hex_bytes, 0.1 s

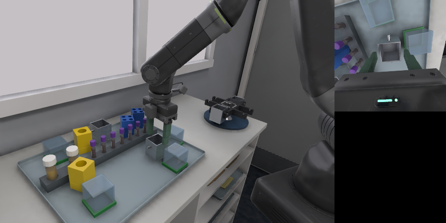R -1 361 594, 1 100 0, 69 0 -73, 65. Base. Camera 1264, 3 42 91, 100 -8 0

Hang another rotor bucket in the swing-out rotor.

7FD7FC85980080080069D800800800
